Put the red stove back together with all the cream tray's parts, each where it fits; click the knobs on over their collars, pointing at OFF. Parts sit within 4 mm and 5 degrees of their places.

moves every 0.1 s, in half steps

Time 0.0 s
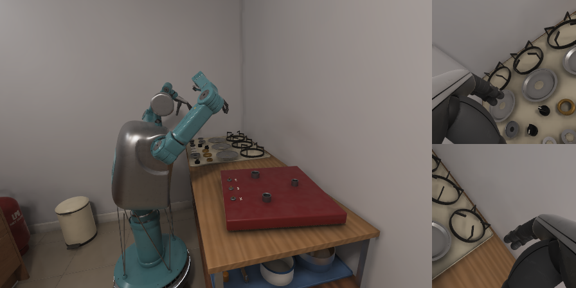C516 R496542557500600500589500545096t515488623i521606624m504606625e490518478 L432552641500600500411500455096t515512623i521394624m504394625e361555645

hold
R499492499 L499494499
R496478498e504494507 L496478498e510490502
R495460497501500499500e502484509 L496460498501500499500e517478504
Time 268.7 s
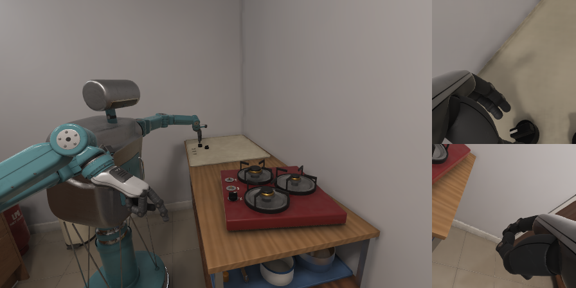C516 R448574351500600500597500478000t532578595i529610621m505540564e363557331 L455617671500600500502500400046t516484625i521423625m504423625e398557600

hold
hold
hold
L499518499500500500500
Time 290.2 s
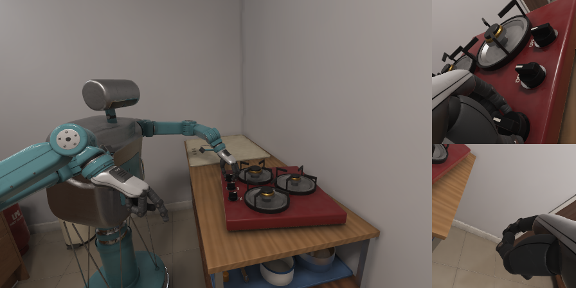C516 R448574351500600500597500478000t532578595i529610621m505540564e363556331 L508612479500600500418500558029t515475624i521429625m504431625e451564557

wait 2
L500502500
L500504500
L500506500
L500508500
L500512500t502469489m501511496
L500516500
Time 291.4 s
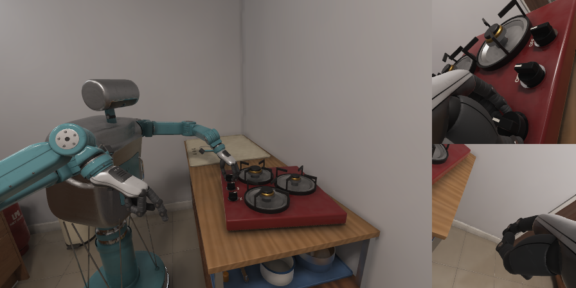C516 R448574351501600500598499478000t532578595i529610621m505540564e363556331 L508612479502600499418502558029t515476624i521430625m504432624e451565557

L499516501
L500504500
L500498500
L500496500
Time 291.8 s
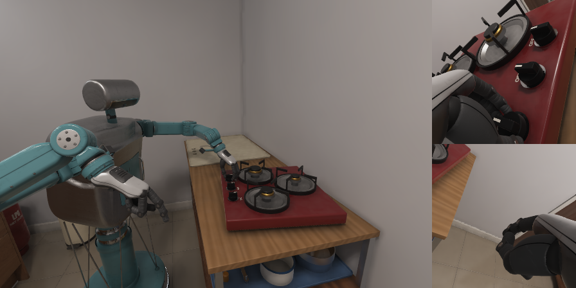C516 R448574351500600500597500478000t532578595i529610621m505540564e363556331 L508612479500600500418500558029t515475624i521430625m504432625e451564557

L500496500
L500496500
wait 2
L500498500t502483496i500511498m500505499
L500500500t500501500i500501500m500501500
Li500499500m500499500
Lt500501500i499499500m500498500
Lt500501500i500498500m500498500
L500496500t500502500i500497500m500497500
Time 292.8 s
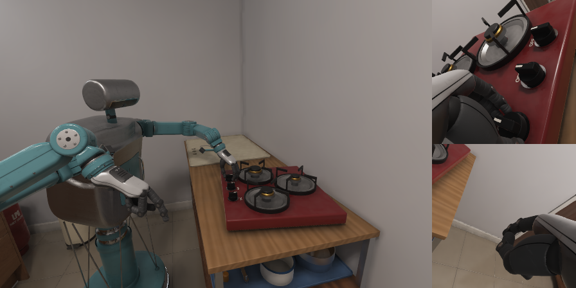C516 R448574351500600500598500478000t532578595i529610621m505540564e363556331 L508612479500600500418500558035t515478625i521427626m504429625e451564557

L499472501t500508500i500492500m500493500
L496442501500502500500t500506500i500494500m500494500e503466503
L491414502500508500500i500498500e501452507
L484400506500514500500e498450510
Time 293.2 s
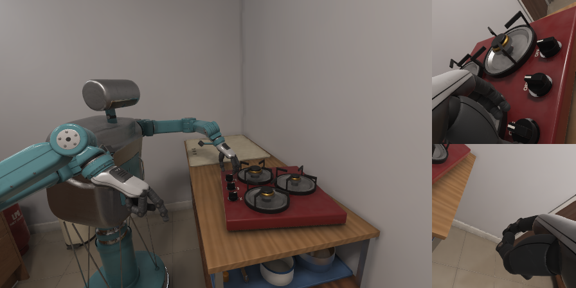C516 R448574351500600500598500478000t532578595i529610621m505540564e363556331 L507601479501600500420500560047t515484625i521421626m504423625e452558557

L474396510501520501500i500502500e495452512
L463398512501528501500t500499500e492456515
L455410513500534500500e487466522
L451426517500536500500
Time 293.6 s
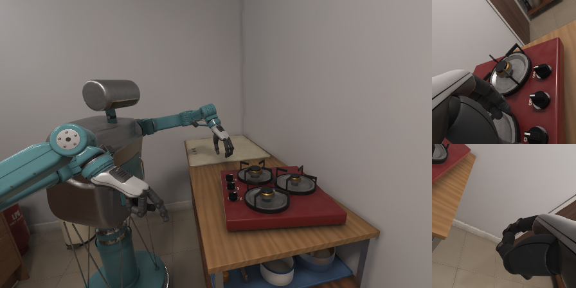C516 R448574351500600500598500478000t532578595i529610621m505540564e363556331 L499579482501600500433500574046t515484625i521423626m504423625e450549561

L451444517500538503500
L452456516500536503500
L461474513501530501500
L471488510501522501500
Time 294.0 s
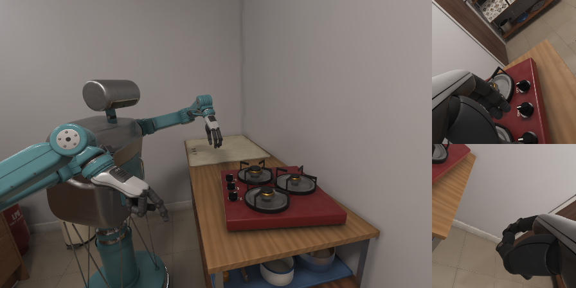C516 R448574351500600500598500478000t532578595i529610621m505540564e363556331 L489569485501600501454500589046t515483625i521423626m504423625e447547565

hold
hold
L500502500
L500500500500500500500
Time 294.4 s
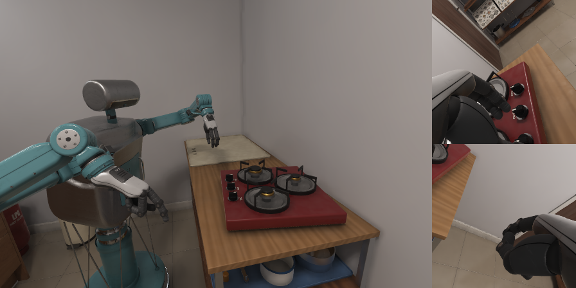C516 R448574351500600500598500478000t532578595i529610621m505540564e363556331 L488569485500600501458499591046t515483625i521423626m504423625e447547566

hold
hold
hold
hold
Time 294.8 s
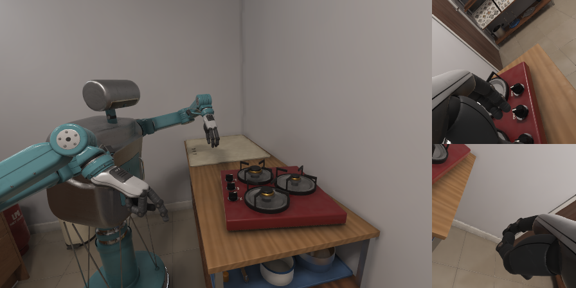C516 R448574351500600500598500478000t532578595i529610621m505540564e363556331 L488569485500600501458500591046t515483625i521423626m504423625e447547566

hold
hold
hold
hold
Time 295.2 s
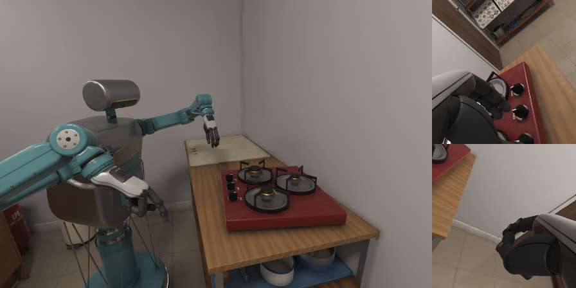C516 R448574351500600500598500478000t532578595i529610621m505540564e363556331 L488569485500600501458500591046t515483625i521423626m504423625e447547566

done
